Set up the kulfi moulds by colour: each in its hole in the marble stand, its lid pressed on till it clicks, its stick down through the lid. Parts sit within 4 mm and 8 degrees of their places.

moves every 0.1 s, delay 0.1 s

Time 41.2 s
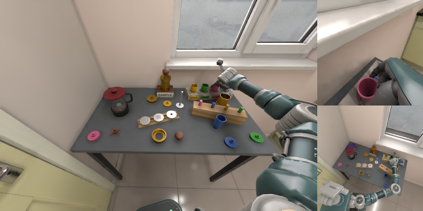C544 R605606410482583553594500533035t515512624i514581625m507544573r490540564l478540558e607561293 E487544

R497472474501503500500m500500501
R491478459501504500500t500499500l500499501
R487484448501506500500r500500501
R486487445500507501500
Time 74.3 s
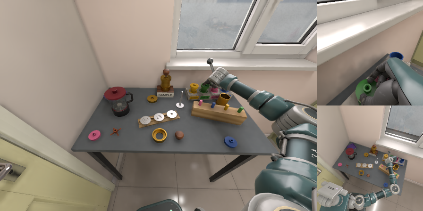C543 R586602411474580555590500543015t517525624i515568624m506543575r491540566l479539559e606564296 E487544

R499496499t491492500
R499491498t492492499i497509500
R498490498t495495499i500501500
Rt500499500i501496501
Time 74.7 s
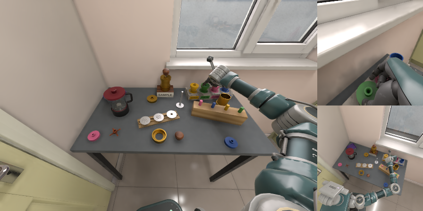C544 R586599410475581553590500543029t508517623i513578625m506543575r491540566l479539559e605563295 E487544

Rt506502501i502495501
Rt506504501i501496500
Rt505503501
R500499498
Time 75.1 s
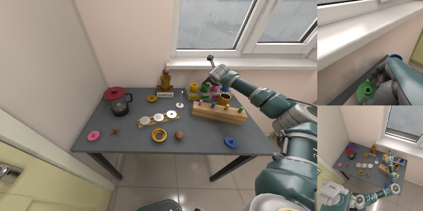C544 R585599410475581553590500543024t514520624i515574625m506543574r491540566l479539559e605562295 E487544

R499497498t501497500i500503500
R492489499501499500500t500491500i500509501
R482481499501497500500t500485499i500514500
R466480493500496500500t500488500
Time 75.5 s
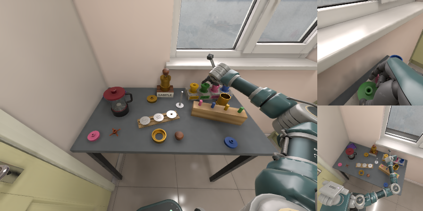C544 R582596410474580554590500544035t514512625i515582626m506543574r491540566l479539559e605562296 E487544

R452485486500496500500e494495508
R444491480501496500500
R444495477501496500500i500501500
R445498474500497500500
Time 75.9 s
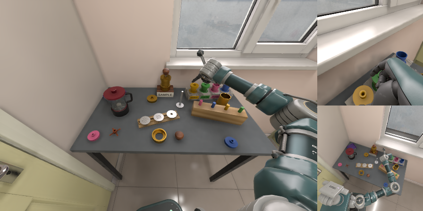C544 R562591404471580553587499549046t515505625i515588625m506543574r491540566l479539559e603560298 E487544

R445500473500497500500
R445502472500497500500
R446503472500497500500
R446503471500497500500
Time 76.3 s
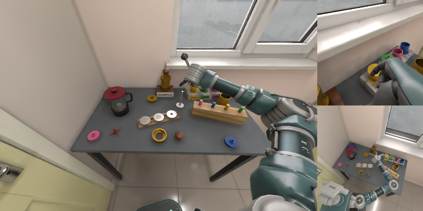C544 R537592392469580551585499553046t515505625i515589625m506543574r491540566l479539560e598562303 E487544

R447504471500497500500
R447505471500497500500
R447505471500497501500e475504518
R447505470500497501500e471503519
